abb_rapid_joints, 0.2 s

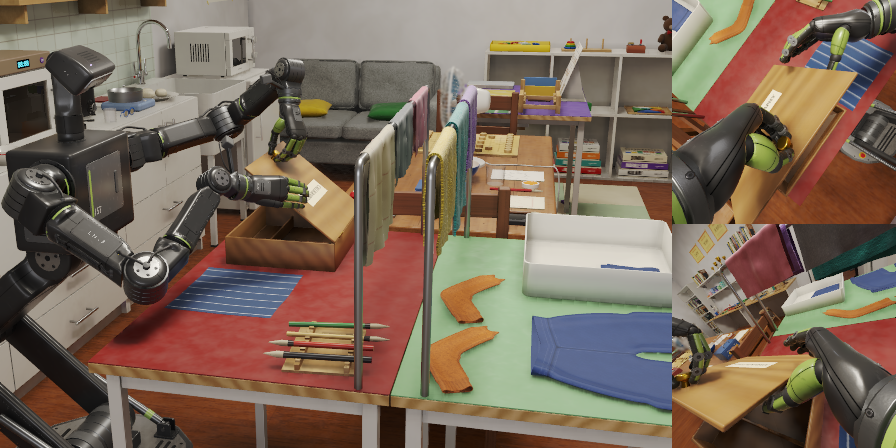R joints 60 11 -57 107 -151 56 -78, 491 171 981, 3 90 -43, 100 1 9, 96, tips 15 -9 124, 21 102 125, 4 102 125, -12 103 122, -28 101 104. L joints 99 56 -63 82 104 -115 14, 426 322 1038, -53 0 -85, -77 42 48, 11, tips 15 -35 124, 21 -62 126, 4 -60 125, -12 -56 122, -27 -57 109. Torso joints 291. Base. Camera 1073 -1753 1527, -22 93 -30, 97 22 -1
T_ROB_R: MoveAbsJ [59.6,10.6,-56.9,106.5,-151.1,56.1,-78.3], vmax, fine, tool0;
T_ROB_R: g_MoveTo 95.7;
T_ROB_R: Set_thumb [15.2,-8.7,123.7];
T_ROB_R: Set_index [21.0,101.6,124.9];
T_ROB_R: Set_middle [4.0,102.3,125.2];
T_ROB_R: Set_ring [-12.4,102.8,121.7];
T_ROB_R: Set_little [-27.9,100.7,104.3];
T_ROB_L: MoveAbsJ [98.9,55.9,-63.4,82.1,103.9,-114.7,13.5], vmax, fine, tool0;
T_ROB_L: g_MoveTo 11.4;
T_ROB_L: Set_thumb [15.0,-34.7,123.6];
T_ROB_L: Set_index [21.2,-62.0,126.0];
T_ROB_L: Set_middle [4.0,-60.2,124.9];
T_ROB_L: Set_ring [-12.1,-55.8,121.7];
T_ROB_L: Set_little [-27.2,-57.4,109.3];
Set_torso [290.9];
Set_base [0.0,0.0,0.0];

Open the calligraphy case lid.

T_ROB_R: MoveAbsJ [59.8,10.6,-56.7,106.4,-150.9,56.1,-78.4], vmax, fine, tool0;
T_ROB_R: g_MoveTo 96.0;
T_ROB_R: Set_thumb [15.1,-8.9,123.7];
T_ROB_R: Set_index [21.0,101.7,124.9];
T_ROB_R: Set_middle [4.0,102.9,125.2];
T_ROB_R: Set_ring [-12.4,102.6,121.7];
T_ROB_R: Set_little [-28.1,101.9,104.1];
T_ROB_L: MoveAbsJ [98.9,55.9,-63.4,82.1,103.9,-114.7,13.6], vmax, fine, tool0;
T_ROB_L: g_MoveTo 0.0;
T_ROB_L: Set_thumb [17.0,-40.1,122.4];
T_ROB_L: Set_index [20.5,-57.0,124.7];
T_ROB_L: Set_middle [4.3,-57.7,124.0];
T_ROB_L: Set_ring [-12.1,-56.2,121.7];
T_ROB_L: Set_little [-27.1,-57.3,109.4];
Set_base [0.0,0.1,0.0];
